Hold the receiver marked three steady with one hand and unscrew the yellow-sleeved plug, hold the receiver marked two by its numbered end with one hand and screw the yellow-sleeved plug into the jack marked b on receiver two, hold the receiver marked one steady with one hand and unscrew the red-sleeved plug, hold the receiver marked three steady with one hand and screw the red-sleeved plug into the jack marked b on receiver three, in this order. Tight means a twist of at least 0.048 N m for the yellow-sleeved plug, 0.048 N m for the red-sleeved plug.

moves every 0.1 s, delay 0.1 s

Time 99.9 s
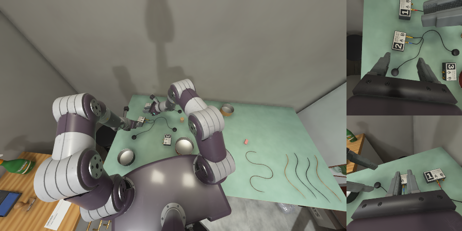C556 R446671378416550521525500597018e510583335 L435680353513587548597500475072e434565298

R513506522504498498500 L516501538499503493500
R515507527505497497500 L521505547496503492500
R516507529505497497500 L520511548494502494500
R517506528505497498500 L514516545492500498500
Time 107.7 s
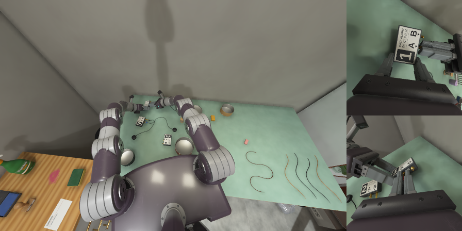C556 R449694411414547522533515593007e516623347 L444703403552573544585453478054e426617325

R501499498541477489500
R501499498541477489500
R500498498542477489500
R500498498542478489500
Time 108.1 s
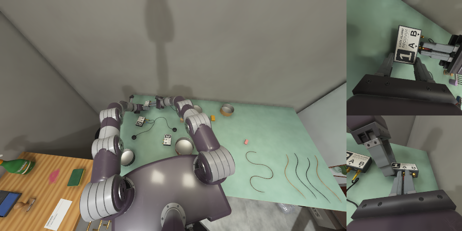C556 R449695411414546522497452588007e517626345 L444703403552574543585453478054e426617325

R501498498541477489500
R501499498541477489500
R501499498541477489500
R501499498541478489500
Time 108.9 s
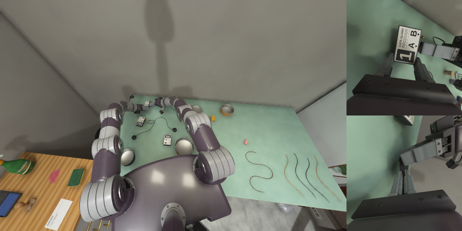C556 R449695411414546522449422464007e518631342 L444704403552574543585453478054e427617325

R501499498
hold
hold
R501499498500500500510
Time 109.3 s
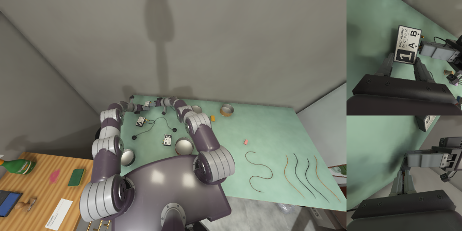C556 R449695411414546522450434443007e518632341 L444704403552574543585453478054e427618325

R500499498500500499506
R500498498497502500500
R500497498480511505500
R501498498463520510500
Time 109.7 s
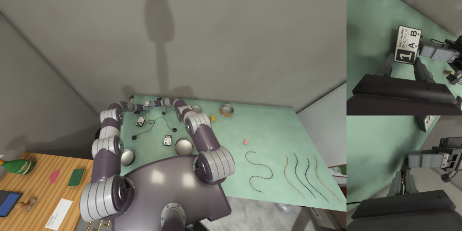C556 R449696410414547522449433445013e518632341 L444704403552574543585453478054e426618324

R501498498455525512500
R501498499454526513500
R500498499454525513500
R500499498453525512500
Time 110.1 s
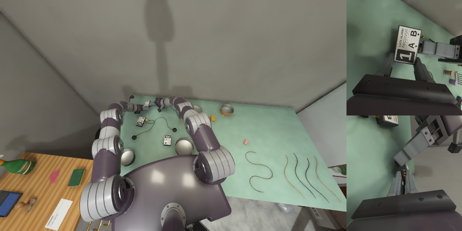C556 R449695411414546523456411514013e517627344 L444704403552574543585453478054e426618324

R501499498454525512500
R501498498454526512500
R500498498454526512500
R500498498454525513500
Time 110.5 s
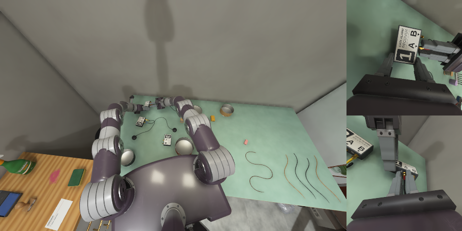C556 R450696411414546522490443581013e516625346 L444704403552574543585453478054e427618324

R501499498454525513500
R501498499454526512500
R500499498454526512500
R500499498454525512500
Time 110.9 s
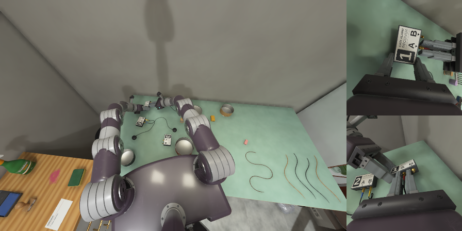C556 R450695410414546522531512594013e516624347 L444704403552574543585453478054e426618324

R501499498454525512500
R501498499454526512500
R500498499454526512500
R500499498453525513500
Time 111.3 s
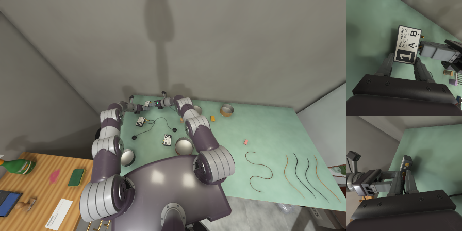C556 R450695411414546523551573546013e516623348 L444704403552574543585453478054e427618324

R501499498453525513500
R501498498457524511500
R500498498474515506500
R500499498492504502500
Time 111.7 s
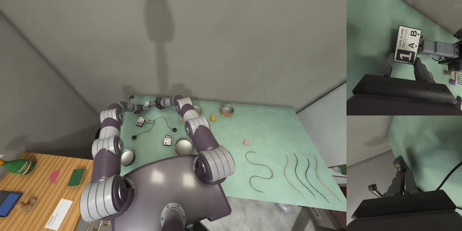C556 R449695410414546522538587468013e516623348 L444704403552574543585453478054e426618324

hold
R501499498500500500486
hold
hold
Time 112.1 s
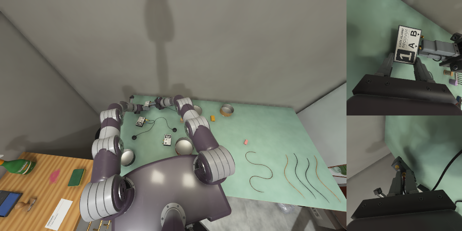C556 R449695410414546522535585460007e516623348 L444704403552574543585453478054e427618324

hold
R501498498504498499500
R501498498520489495500
R501499498537480490500
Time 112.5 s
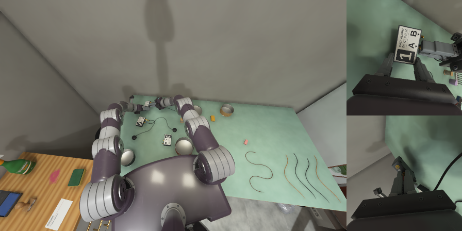C556 R449695410414546522536585462007e516623348 L444704403552574543585453478054e427618324

R501499498545476488500
R500498498547474488500
R500498499546474488500
R501499498546475488500
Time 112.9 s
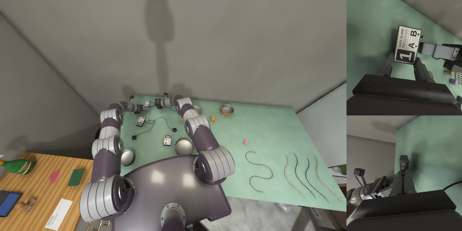C556 R449695411414546522551579534007e516623347 L444704403552574543585453478054e426618324

R501499498546475488500
R501498498546475488500
R501498498547474488500 L500498498
R501498498546474488500
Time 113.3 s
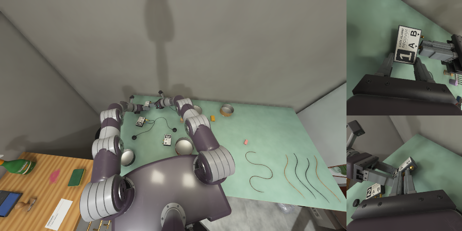C556 R449695410414546523536523590007e516624347 L444704403552574543585453478054e427618324

R501499498546474488500e500504499
R501499498546475488500
R501499498546475488500
R501498498547474488500
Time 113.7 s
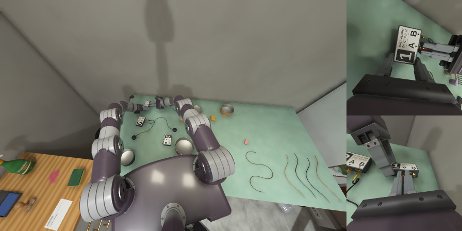C556 R449695410414546522497453588007e516624346 L444704403552574543585453478054e427617325

R501498498547474488500
R501498498546475488500
R501498498546475488500
R501499498546475488500
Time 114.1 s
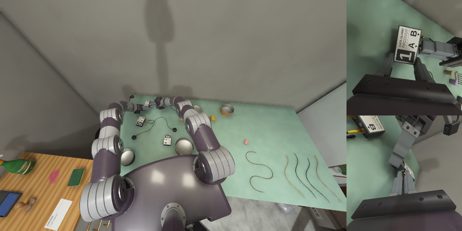C556 R449695410414546522460412527007e517626345 L444704403552574543585453478054e426617325

R501499498546475488500
R501499499543477488500
R501498499527485492500
hold
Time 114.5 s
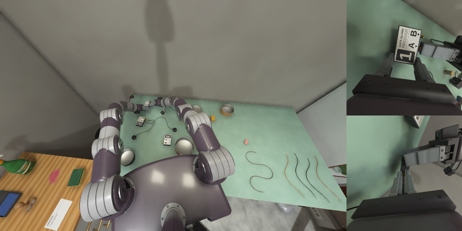C556 R449695410414546522449429451007e518630342 L444704403552574543585453478054e426617325

R501499498501500500500
Re500499501
hold
hold
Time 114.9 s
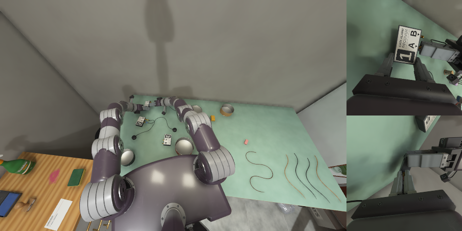C556 R449695410414546522450434443007e518630342 L444704403552574543585453478054e427617325

R501498499500500500510
R501498498500500500506
hold
R500499498
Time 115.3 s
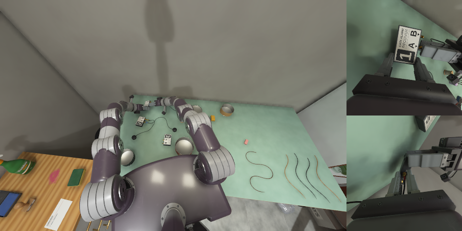C556 R450695410414546522450434443016e518630342 L444703403552574543585453478054e426617325

R500499499497502501500
R500498498481511505500
R501498498463520510500
R501498499455524512500
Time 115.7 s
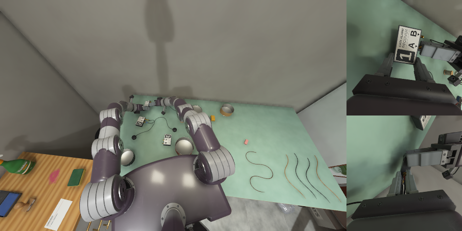C556 R449695410414546523449426456013e517629342 L444703403552574543585453478054e426617325

R501499498454525512500
R500499498454525512500
R500498498454526512500
R501498498454526512500
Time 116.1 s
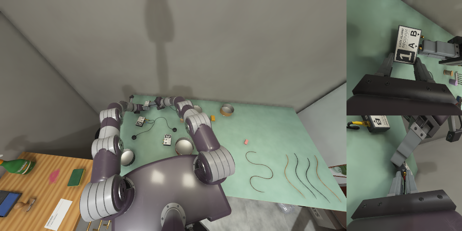C556 R449695411414546522462414534013e517626345 L444703403552574543585453478054e426617325

R500498498454525513500
R500499498454525513500
R501499499454525512500
R501498499454525512500
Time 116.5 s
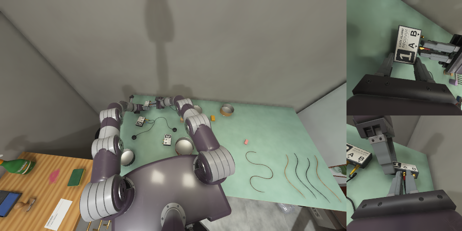C556 R449695410414546522501458591013e516624347 L444703403552574543585453478054e426617325

R501499498454526512500
R500498498454526512500
R500498498453526512500
R501499498454525512500
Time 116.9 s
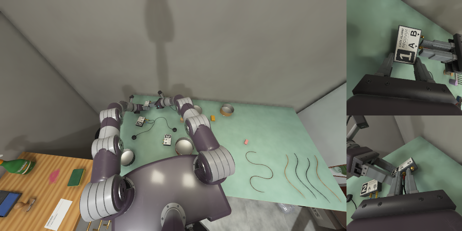C556 R450694410414546523539530587013e516622347 L444703403552574543585453478054e426617325

R501499499454525512500
R500499498454525512500
R500498498454526512500
R500498498454526512500
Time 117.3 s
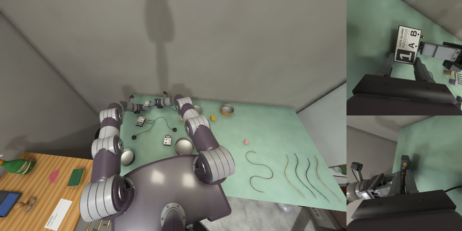C556 R450695410414546522551582526013e516622348 L444703403552574543585453478054e426617325

R501499498457524512500
R501499499473515507500
hold
hold
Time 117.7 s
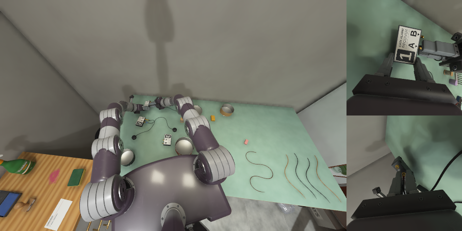C556 R450695410414546522536585461013e516622348 L444703403552574543585453478054e426617325

R500499498500500500486
hold
hold
hold
